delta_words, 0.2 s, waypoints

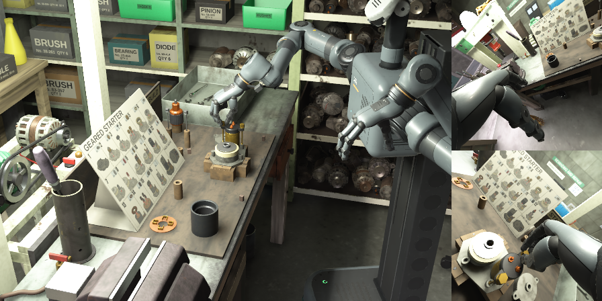R -12 885 1760, -5 100 -1, -99 -5 -11, 6, tips 15 36 123, 24 58 125, 6 58 124, -14 42 56. L 330 672 1193, 0 100 -1, 100 0 8, 96, tips 17 13 122, 29 -106 123, 6 -107 125, -18 -107 121. Base. Camera 1848, 0 49 87, 100 1 0

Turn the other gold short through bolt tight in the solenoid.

R left 1 up 1 near 1 cw 20 close 6t505523490i499486494m500488494r500500501 L right 0
